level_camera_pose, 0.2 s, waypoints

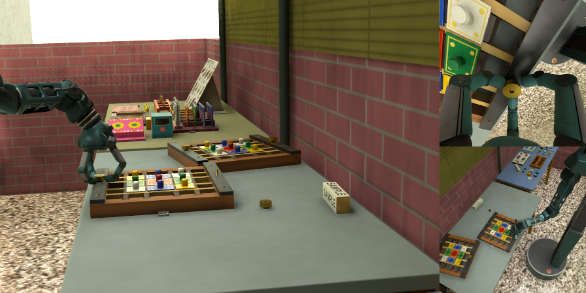R -327 392 1604, 0 100 -1, -100 0 -7, 30, tips 0 -23 136, 21 12 136, -21 12 136. Base. Camera 438, -1 19 98, 100 3 0
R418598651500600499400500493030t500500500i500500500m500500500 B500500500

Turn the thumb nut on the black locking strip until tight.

R418598651501600500408501460022t500499500i496498500m504498500
